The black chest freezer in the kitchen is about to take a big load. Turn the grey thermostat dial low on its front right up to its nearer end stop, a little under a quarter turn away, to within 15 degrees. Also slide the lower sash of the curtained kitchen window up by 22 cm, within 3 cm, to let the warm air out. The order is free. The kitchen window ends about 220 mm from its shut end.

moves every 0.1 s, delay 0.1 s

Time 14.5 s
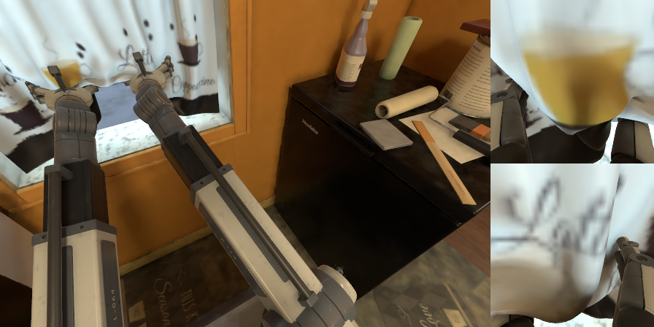C546 R427569417463506593592489538126t500424645i512574647m488574647e464574342 L380569393444506583583512555126t500575645i512426647m488426647e422574320 E472546

R500484498 L500483498t500496502
R500490498t500504501
Rt500504501
Rt500505501
L499492499
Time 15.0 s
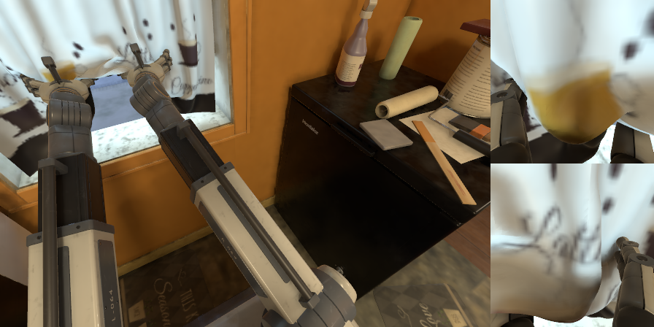C546 R427567417463506593592489537126t500425645i512574647m488574647e464572342 L380566393444506583583512555126t500575646i512426647m488426647e422572320 E472546

hold
hold
hold
hold
Lt500495501
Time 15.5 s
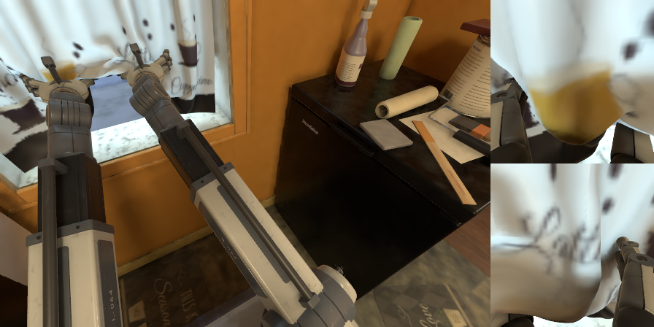C546 R427567417463506593592489537126t500425645i512574647m488574647e464572342 L380566393444506583583512555126t500575646i512426647m488426647e421572320 E472546

hold
hold
hold
hold
Rt500504502
